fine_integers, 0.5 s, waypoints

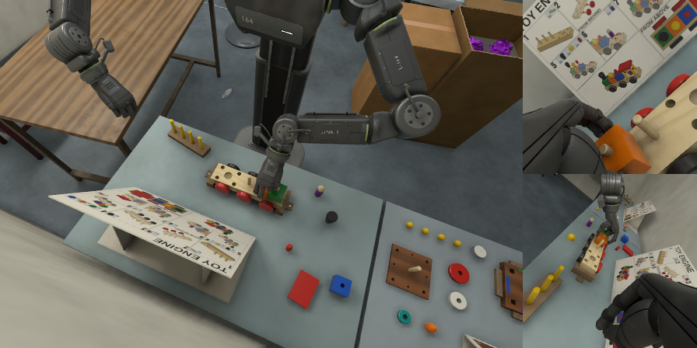R 452 -269 207, 0 0 -100, 26 97 0, 0, tips 9 40 101, 18 39 104, 6 37 57, -8 34 51, -18 33 46. L 455 135 82, -1 0 -100, -100 1 1, 39, tips 11 -12 104, 21 -63 105, 6 -64 105, -9 -36 47, -18 -35 42. Base. Camera 780 215 801, -44 -12 -89, -38 92 6
45220,-26923,20735,-4129,-31132,-41,0,852,3968,10116,1789,3903,10410,558,3670,5738,-814,3425,5087,-1826,3318,4594,45510,13461,8196,22008,-22315,-9,3929,1112,-1167,10443,2060,-6345,10550,560,-6367,10525,-862,-3620,4679,-1833,-3504,4250,0,0,0

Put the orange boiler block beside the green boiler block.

45222,-26935,20728,-4130,-31129,-47,0,1037,3881,10129,1805,4025,10514,561,3671,5729,-846,3440,5145,-1768,3383,4634,45483,13467,8201,22009,-22311,-10,4620,1117,-791,10443,2054,-6754,10552,574,-6776,10546,-874,-3645,4668,-1792,-3464,4324,-1,-11,-3
